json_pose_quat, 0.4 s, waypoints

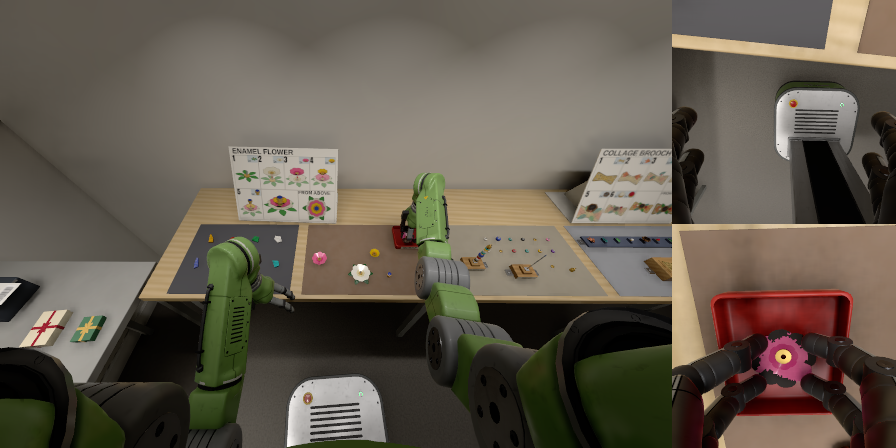R 612 -323 30, 0 0 -100, -100 7 0, 24, tips 19 -19 147, 18 21 147, -18 21 147, -18 -23 147. L 344 181 103, 0 0 -100, 0 -100 0, 126, tips 18 74 147, 18 -74 147, -18 -74 147, -18 74 147. Base. Camera 109 -6 742, 63 -4 -78, -6 -100 0
{"right": {"position": [0.612, -0.323, 0.030], "rotation": [0.001, -0.683, 0.730, 0.002], "gripper": 0.024, "thumb": [0.019, -0.019, 0.147], "index": [0.018, 0.021, 0.147], "middle": [-0.018, 0.021, 0.147], "ring": [-0.018, -0.023, 0.147]}, "left": {"position": [0.344, 0.181, 0.103], "rotation": [0.000, 1.000, 0.000, -0.001], "gripper": 0.126, "thumb": [0.018, 0.074, 0.147], "index": [0.018, -0.074, 0.147], "middle": [-0.018, -0.074, 0.147], "ring": [-0.018, 0.074, 0.147]}, "base": [0.000, 0.000, 0.000]}

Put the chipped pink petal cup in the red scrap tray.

{"right": {"position": [0.612, -0.323, 0.027], "rotation": [0.001, -0.683, 0.730, 0.000], "gripper": 0.009, "thumb": [0.019, -0.016, 0.146], "index": [0.018, 0.016, 0.145], "middle": [-0.018, 0.015, 0.145], "ring": [-0.018, -0.016, 0.145]}, "left": {"position": [0.344, 0.181, 0.104], "rotation": [0.000, 1.000, 0.000, 0.000]}}
